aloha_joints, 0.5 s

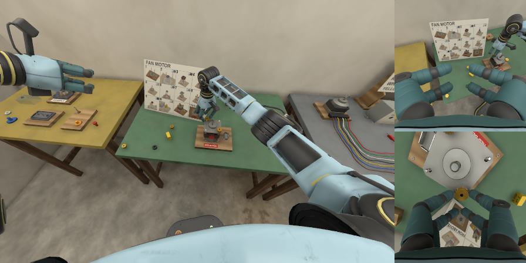R joints 65 12 -53 53 -128 97 100, 603 -140 940, 0 0 -100, -34 94 0, 25, tips 18 -19 129, 19 22 131, -19 9 127, -19 -9 126. L joints 43 48 -5 120 -107 88 -85, 523 225 1237, 67 -47 -57, -58 -82 0, 24, tips 19 20 109, 19 -20 109, -19 -20 109, -19 20 109. Torso joints 751. Base. Camera 128 -12 1444, 60 -11 -79, -17 -99 0
[0.755, 0.846, -0.082, 2.096, -1.860, 1.529, -1.479, 0.21, 0.019, 0.020, 0.109, 0.019, -0.020, 0.109, -0.019, -0.020, 0.109, -0.019, 0.020, 0.109, 1.139, 0.218, -0.932, 0.920, -2.232, 1.689, 1.747, 0.22, 0.018, -0.019, 0.129, 0.019, 0.022, 0.131, -0.019, 0.009, 0.127, -0.019, -0.009, 0.126, 0.751, 0.000, 0.000, 0.000]

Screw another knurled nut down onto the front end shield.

[0.759, 0.845, -0.083, 2.094, -1.859, 1.530, -1.478, 0.21, 0.019, 0.020, 0.109, 0.019, -0.020, 0.109, -0.019, -0.020, 0.109, -0.019, 0.021, 0.109, 1.141, 0.268, -1.019, 1.037, -2.149, 1.685, 0.815, 0.19, 0.018, -0.017, 0.130, 0.019, 0.017, 0.131, -0.019, 0.017, 0.131, -0.019, -0.018, 0.130, 0.751, 0.000, 0.000, 0.000]
